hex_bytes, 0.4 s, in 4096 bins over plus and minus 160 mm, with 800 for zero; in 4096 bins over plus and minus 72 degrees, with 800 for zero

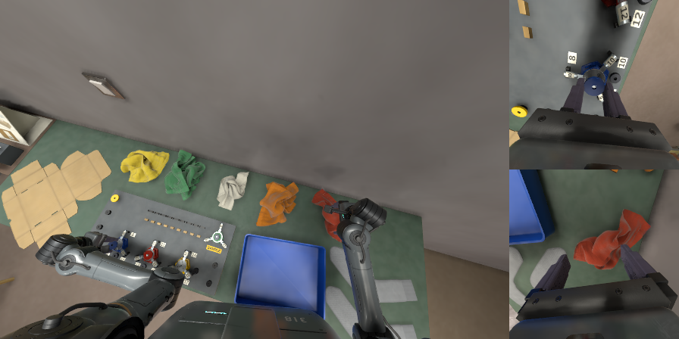R 338 726 62, 0 100 0, 7 0 100, 94. L -617 795 -38, 0 100 0, -28 0 -96, 36. Base. Camera 869, 0 93 36, 100 0 0

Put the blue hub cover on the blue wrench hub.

8008008008008008000007FF803832800800800B88800800800
